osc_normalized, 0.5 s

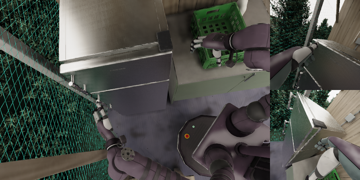R 444 -154 1412, 0 0 -100, 100 0 0, 114, tips 15 -24 137, 21 109 141, 4 109 141, -13 110 136, -28 111 118. L 634 278 1405, 33 -78 -53, -94 -30 -14, 0, tips 72 -109 89, 22 -80 119, 5 -84 127, -13 -78 121, -31 -68 103. Camera 391 266 2145, 29 -14 -95, -78 -60 -15

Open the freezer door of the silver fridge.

[0.003, 0.001, -0.001, 0.000, 0.000, 0.000, -1.00, 0.000, 0.000, 0.000, 0.000, 0.000, 0.000, 0.000, 0.000, 0.000, 0.000, 0.000, 0.000, 0.000, 0.000, 0.000, 0.614, 0.156, -0.156, -0.477, -0.165, 0.207, 1.00, 0.000, 0.000, 0.000, 0.000, 0.000, 0.000, 0.000, 0.000, 0.000, 0.000, 0.000, 0.000, 0.000, 0.000, 0.000]
